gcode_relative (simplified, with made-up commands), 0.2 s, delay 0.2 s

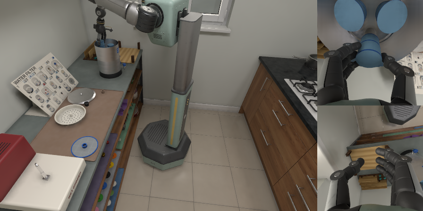R 438 -403 1221, 0 -1 -100, -28 96 -1, 25, tips 0 -23 145, 23 21 147, 0 21 146, -23 20 146. L 624 21 1129, 18 6 -98, -39 92 -1, 49, tips 0 32 145, 23 -28 146, 0 -35 147, -23 -27 146. Base. Camera -426 1136 1723, 31 -69 -66, -90 -44 3

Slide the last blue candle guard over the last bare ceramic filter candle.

T2 G91 G1 X0.1 Y-0.1 Z-14.4 A0.0 B0.0 C0.0 S33.7
